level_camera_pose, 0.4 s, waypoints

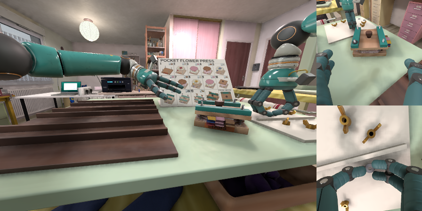R 370 112 332, 0 100 -1, -99 0 13, 9, tips 0 -14 129, 12 12 131, -12 12 130. L 53 38 374, 82 43 -39, -46 7 -89, 126, tips 0 79 143, 12 -77 144, -12 -77 144. Base. Camera 926, 0 23 97, 100 0 0
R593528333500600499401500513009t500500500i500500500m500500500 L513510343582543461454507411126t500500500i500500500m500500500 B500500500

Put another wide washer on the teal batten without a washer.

R591510333500600499401500513000t500502498i500497498m500498499
